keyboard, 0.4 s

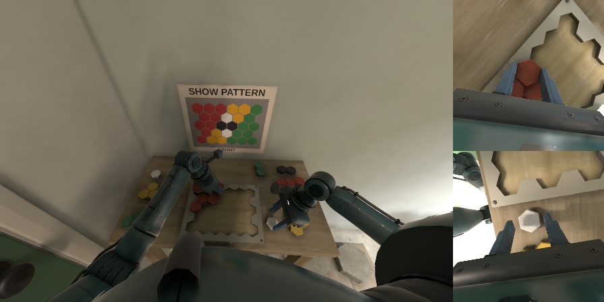R 166 554 248, -37 93 0, -1 0 100, 50. L -33 545 374, 39 90 20, 46 0 -89, 39. Base. Head -11 44. Camera 606, 0 69 72, 100 0 0

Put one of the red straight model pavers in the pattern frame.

R> f21 L> d1 f21 x10
